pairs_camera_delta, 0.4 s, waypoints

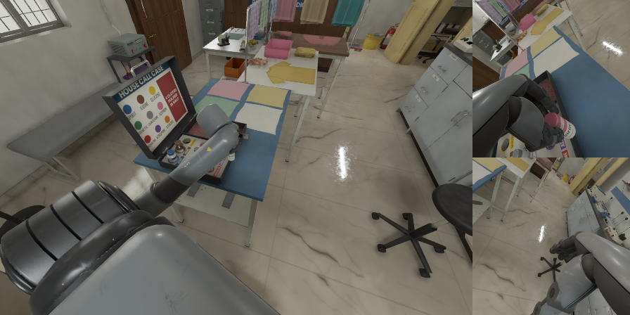R 402 149 226, 0 67 74, 58 -60 54, 96, tips 17 -13 122, 29 106 123, 6 107 125, -18 107 121. L -18 -42 672, 0 66 75, -24 73 -64, 21, tips 17 -25 124, 25 -63 125, 6 -64 124, -14 -42 57. Base. Head 35 49. Camera 637, 0 -66 -75

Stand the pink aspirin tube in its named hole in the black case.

R: position x=+0 y=+0 z=+0 | L: position x=-117 y=-83 z=+76 rotation rx=+0.2 ry=-10.0 rz=-11.4 grip=-15 thumb thumb_x=+2 thumb_y=-13 thumb_z=-3 index index_x=-1 index_y=+8 index_z=-3 middle middle_x=+0 middle_y=+4 middle_z=-2 ring ring_x=+0 ring_y=+0 ring_z=+0 | base forward=+0 left=+0 turn_left=+0.0
